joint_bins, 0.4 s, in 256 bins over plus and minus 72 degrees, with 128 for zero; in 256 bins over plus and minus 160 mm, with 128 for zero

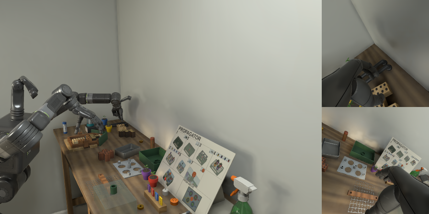R joints 132 45 -80 114 -88 94 -115, 437 -138 265, 0 0 -100, 99 10 0, 96, tips 15 -12 123, 21 106 124, 4 106 125, -13 107 122, -28 104 102. L joints 124 60 -120 66 66 -89 109, 548 623 91, 19 4 -98, 22 -97 0, 43, tips 15 -18 124, 24 -75 125, 6 -76 125, -10 -40 66, -22 -39 59. Torso joints 194. Base. Camera 689 -1455 713, 8 97 -25, 100 -8 -1

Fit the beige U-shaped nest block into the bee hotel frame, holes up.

128 128 128 128 128 128 128 255 128 128 128 128 128 128 128 128 128 128 128 128 128 128 128 125 128 128 129 128 130 130 114 128 128 128 128 128 128 128 128 128 128 128 128 128 128 128 128 128 128 128
